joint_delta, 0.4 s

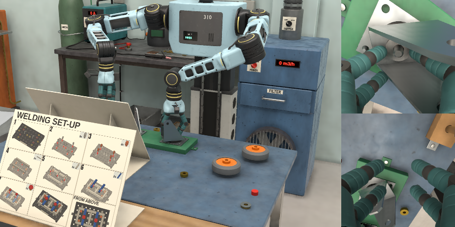R joints 60 73 -75 117 -104 82 24, 403 -300 938, 0 0 -100, -94 -35 0, 30, tips 19 -23 131, 19 23 131, -19 23 131, -19 -23 131. L joints 79 14 -110 92 -102 68 23, 405 6 856, 0 0 -100, 51 -86 0, 25, tips 19 20 131, 19 -21 131, -19 -21 131, -19 20 131. Torso joints 769. Base. Camera 1912 661 1495, -86 -38 -33, -41 91 1

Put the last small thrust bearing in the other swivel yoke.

R500500500500500500500501t500500500i500500500m500500500r500500500 L538521526545528535507499t500500500i500500500m500500500r500501500 B500500500
